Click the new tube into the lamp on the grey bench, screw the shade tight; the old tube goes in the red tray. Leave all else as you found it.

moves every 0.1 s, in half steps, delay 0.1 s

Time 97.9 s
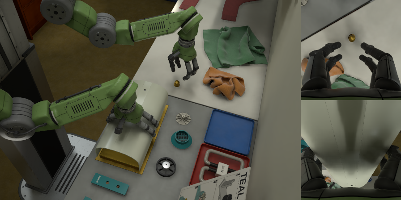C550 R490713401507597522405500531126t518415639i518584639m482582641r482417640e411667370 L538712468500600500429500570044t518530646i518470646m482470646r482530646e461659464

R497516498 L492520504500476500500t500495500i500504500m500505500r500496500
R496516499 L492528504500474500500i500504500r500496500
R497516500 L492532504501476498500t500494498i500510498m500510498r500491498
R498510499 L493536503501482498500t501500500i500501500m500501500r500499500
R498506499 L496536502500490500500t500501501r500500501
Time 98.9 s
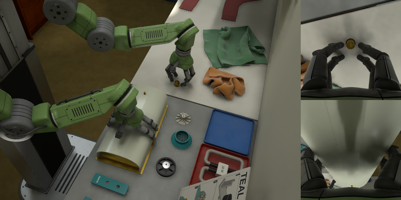C550 R490718400507597522405500531126t518415639i518584639m482582641r482417640e411668370 L536724469499600500416500553034t518525647i518475646m482476646r482525647e459664464

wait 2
L498498499501500498500t500494500i500505500m500504500r500495500
Li500509500
Lt500494500i500504500m500504500r500495500
Lt500496500i500504500m500504500r500495500
Li500503500m500504500r500496500
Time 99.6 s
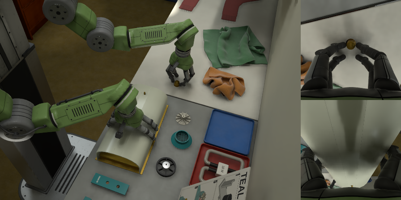C550 R490718400507597522405500531126t518415639i518584639m482582641r482417640e411668370 L536724469500600500416500553022t518518647i518481646m482480646r482520647e459664464

L500496497t500496499i500504499m500504499r500495499
L500484493500496500500t500489495i500515494m500514495r500486494
L501468488500492500500t500483492i500523489m500521490r500478489
L499448474500488500500t500487494i500519492m500514494r500486493
L496434458500482500500t500488496i500517494m500505499r500495499
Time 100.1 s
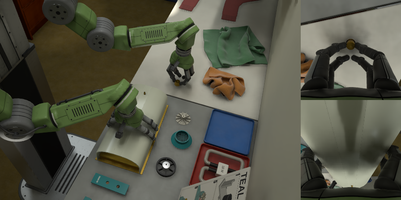C550 R490718400507597522405500531126t518415639i518584639m482582641r482417640e411668370 L536720467500600500414500550016t518515646i518483645m482493642r482505641e459663463

L491432434500476500500t500490497i500515495m500503500r500498500
L483438414500474500500t500491497i500513496m500502500r500499500
L477446402499474502500t500493498i500511497m500499501r500501501
L474450400499472502500t500494498i500508498m500496501r500503502
L463454404499468502500t500496498i500506498m500495501r500505502
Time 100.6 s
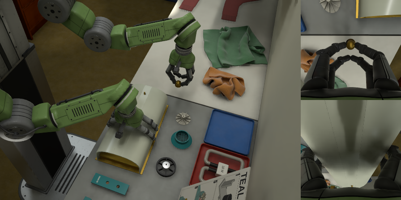C550 R490718400507597522405500531126t518415639i518584639m482582641r482417640e411668370 L533705448501600501405500531017t518516647i518483646m482492644r482507643e459660458

L450456415500466500500t500497499i500505499m500494502r500505502
L428464443499462502500i500504499m500495502r500505501
L407476475499458502500t500497499i500503499m500496501r500504501
L396488504499458502500t500498499i500503499r500503501
L396496521499462502500m500498500r500502501
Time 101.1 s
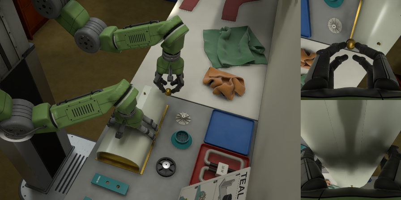C550 R490718400507597523405500531126t518415639i518584639m482582641r482417640e411668370 L517696433501600501400501499018t518516647i518482647m482485646r482513645e446660459

L410498526499468502500t500497499i500505498m500501500r500499500
L424500524500472503500t500495498i500508497m500504499r500496498
L443500518500480503500t500493498i500509497m500505498r500495498
L459502512500488503500
L475502507502492501500t500494498
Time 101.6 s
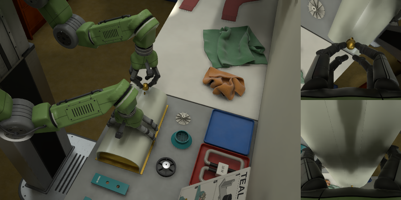C550 R490718400507597522405500531126t518415639i518584639m482582641r482417640e411668370 L497696438501600500403501475017t518516647i518483646m482488644r482510644e430661465

L487500505t500495498i500507498m500500501r500501500
L493500503t500496498i500506498m500498501
Lt500497499i500505499m500497501r500503501
Li500504499m500497501r500503501
L498498499t500496499i500506498m500499500r500501500
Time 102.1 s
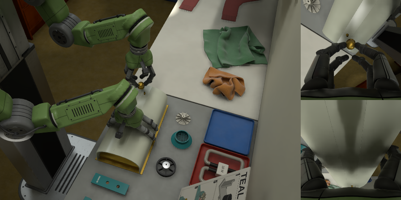C550 R490718400507597522405500531126t518415639i518584639m482582641r482417640e411668370 L495696439500600501404500472018t518516647i518482647m482487645r482512645e429661466

Li500507498m500501500r500499500
hold
hold
L506504492i500505498m500499500r500501500
L513510485497500500500t500497499i500504499e515504493
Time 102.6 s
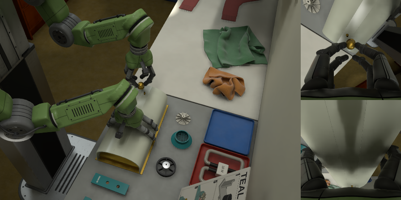C550 R490718400507597522405500531126t518415639i518584639m482582641r482417640e411668370 L495696439500600501404500472018t518516647i518483646m482487645r482511645e429661465

L516514484i500503499m500497501r500503501e515506493
L513516489
L506516495i500505498m500499500r500501500
L500516497t500496499m500501500r500499500
L498512499i500506498
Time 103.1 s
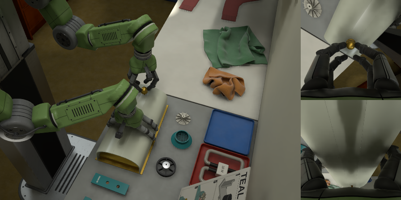C550 R490718400507597522405500531126t518415639i518584639m482582641r482417640e411668370 L498700436500600500404499472018t518516647i518482646m482484645r482514645e432663464

L498508499t500495498i500507498m500503499r500498499
Lt500496498i500506498m500501499
Lt500497499i500505499r500501500
Lm500499501r500501501
Lt500496499i500508498m500502500r500498500
Lt500493497i500511496m500505498r500495498
L500500500500508500500t500489495i500518493m500511495r500488495
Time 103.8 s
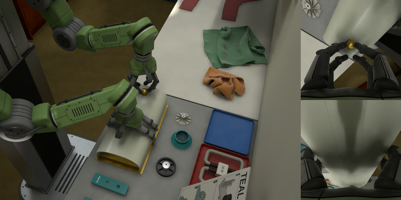C550 R490718400507597522405500531126t518415639i518584639m482582641r482417640e411668370 L498702436500600500404500472018t518515647i518482647m482487645r482512645e432664465

L500500500500520500500t500487495i500520492m500512495r500488495
L504500501500540500500t500487495i500521492r500491496
L507500500500562500500i500520492
L511498498500588500500t500489496i500519493m500505498r500494498
L513498495500608500500i500517493m500504498r500496498
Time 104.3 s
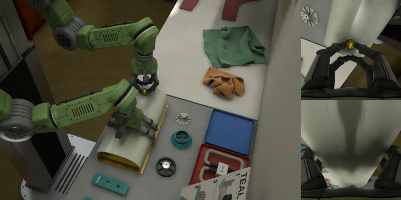C550 R490718400507597522405500531126t518415639i518584639m482582641r482417640e411668370 L500702436500600500400500506016t518514646i518483646m482493642r482505642e433662464

L513500492500618500500t500490497i500516494m500503499r500497499
L513500489498618499500t500491497i500515495m500502500r500498499
L509500487498618499500t500492497i500513495m500501500r500499500
Re500502500 L506500485500620500500t500493497i500511496m500499500r500501500e507476497
Re500504500 L501500481500620500500t500495498i500509497m500497501r500503501e504474498
